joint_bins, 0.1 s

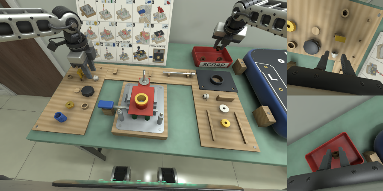R joints 87 32 -102 45 -97 59 37, 674 -351 64, 39 -14 -91, -34 -94 0, 22. L joints 92 43 -105 87 -88 76 -51, 497 237 47, 0 0 -100, 100 -7 0, 36. Torso joints 378. Base. Head 2 55. Camera 112 2 432, 57 2 -82, 3 -100 0

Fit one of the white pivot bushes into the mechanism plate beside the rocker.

127 128 128 127 128 127 128 0 126 128 128 127 127 126 128 83 128 128 128 128 128 128
